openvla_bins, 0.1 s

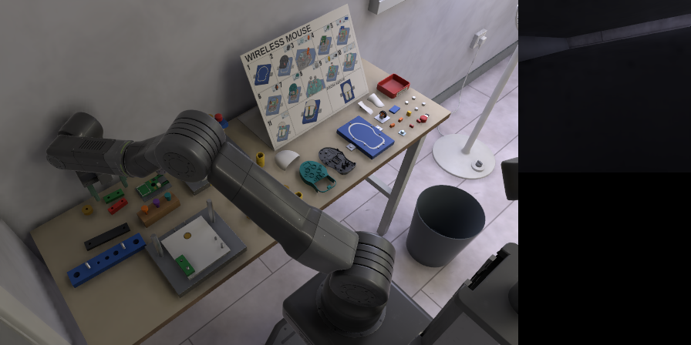R -408 46 1147, 3 63 78, 83 -45 34, 70. Base. Camera 945, -2 -63 -77

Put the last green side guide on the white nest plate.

128 131 133 128 128 128 162 128 128 128
